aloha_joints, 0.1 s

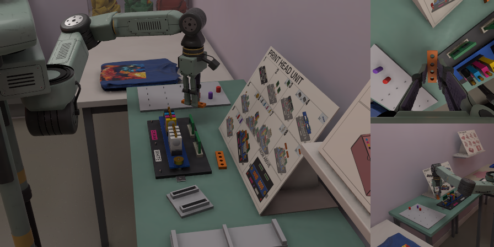R joints -73 106 78 109 71 96 15, 662 122 88, 1 0 -100, -80 -59 -1, 21. Torso joints 621. Base. Camera 182 -994 644, 33 82 -47, 93 -38 -1
[-1.272, 1.847, 1.357, 1.900, 1.244, 1.670, 0.260, 0.18, 0.621, 0.000, 0.000, 0.000]

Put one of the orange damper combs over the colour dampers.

[-1.305, 1.838, 1.273, 2.000, 1.200, 1.719, 0.468, 0.10, 0.621, 0.000, 0.000, 0.000]
